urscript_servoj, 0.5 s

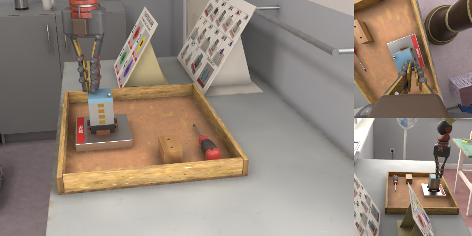R joints -25 17 42 98 0 23 124, 466 205 135, 0 0 -100, -99 14 0, 7. Torso joints 352. Base. Camera 616 -842 494, 5 92 -40, 100 -5 0
servoj([-0.4402, 0.2897, 0.7321, 1.7191, -0.0038, 0.3947, 2.1587])
rq_move(241)
set_torso([0.352])
set_base([0.000, 0.000, 0.0000])

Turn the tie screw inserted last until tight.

servoj([-0.4437, 0.2868, 0.7331, 1.7231, 0.0149, 0.3979, 2.9257])
rq_move(254)
set_base([0.000, 0.000, 0.0001])
